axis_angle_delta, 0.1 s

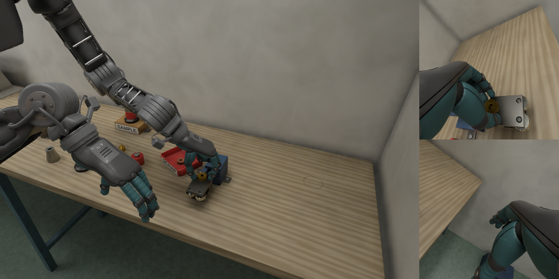R 458 -23 200, 0 0 -100, 100 0 0, 96, tips 15 -12 123, 21 106 124, 4 106 125, -13 107 122. L 504 220 81, 2 -2 -100, -87 -49 -1, 31, tips 16 -24 125, 24 -69 125, 6 -70 125, -10 -40 64. Base. Camera 763 -308 597, -34 76 -56, 92 40 -1

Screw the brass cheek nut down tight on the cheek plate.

right position: 0.0 0.0 0.0; rotation: 0.69 -0.71 0.11 0.1
left position: 0.1 -0.1 -0.1; rotation: 0.01 0.02 1.00 32.0; gripper: 2.9; thumb: -0.1 -0.3 0.0; index: 0.0 0.2 0.0; middle: 0.0 0.2 0.0; ring: 0.0 0.0 0.1
base: 0.0 0.0 0.0
